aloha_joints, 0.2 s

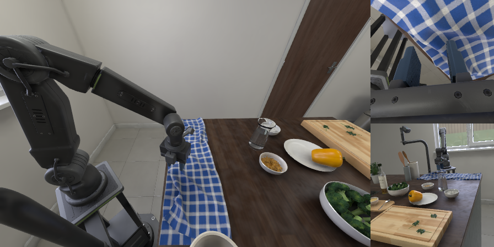R joints 30 9 120 0 50 129, 276 -213 84, 1 0 -100, 36 -93 0, 40. Camera 83 -440 492, 59 55 -59, 69 -73 0
[0.519, 0.166, 2.101, 0.006, 0.871, 2.250, 0.43]

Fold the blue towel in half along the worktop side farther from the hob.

[0.662, 0.158, 2.132, -0.005, 0.850, 2.202, 0.42]
